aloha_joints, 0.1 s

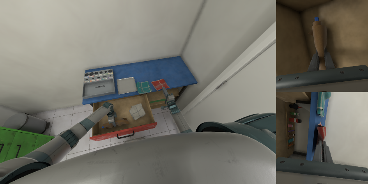R joints -11 13 2 81 -6 12 109, 587 -365 820, 99 0 -14, 14 0 99, 4. L joints 22 18 -59 67 43 -80 -50, 398 156 629, -30 0 -95, 95 1 -30, 17. Torso joints 897. Base. Head -12 58. Camera 121 -15 1607, 52 -11 -85, -21 -98 0
[0.391, 0.322, -1.033, 1.173, 0.755, -1.396, -0.872, 0.13, -0.191, 0.226, 0.033, 1.420, -0.109, 0.207, 1.906, 0.03, 0.897, 0.000, 0.000, 0.000, -0.210, 1.014]

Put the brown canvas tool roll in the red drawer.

[0.410, 0.292, -1.029, 1.099, 0.812, -1.447, -0.915, 0.06, -0.192, 0.226, 0.033, 1.420, -0.109, 0.206, 1.906, 0.02, 0.897, 0.000, 0.000, 0.000, -0.210, 1.014]
